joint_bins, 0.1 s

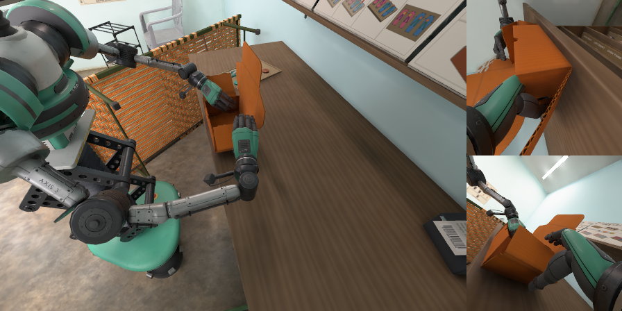R joints 46 32 -32 61 136 -71 -98, 581 -119 892, 20 79 -58, 6 58 82, 96, tips 15 -13 123, 21 106 124, 4 106 125, -12 107 122, -28 105 102. L joints 40 49 -48 103 59 -30 -67, 586 133 834, 77 2 -64, -4 100 -3, 0, tips 13 -37 124, 21 -49 119, 6 -51 115, -12 -81 122, -27 -82 110. Torso joints 232. Base. Camera 476 -617 1369, 10 66 -75, 98 -20 -4

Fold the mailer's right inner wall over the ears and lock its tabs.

123 132 129 139 127 134 132 255 128 128 128 128 128 128 128 128 128 128 128 128 128 128 128 128 128 128 128 128 128 128 0 128 128 128 128 128 128 128 128 128 128 128 128 128 128 128 128 128 128 128
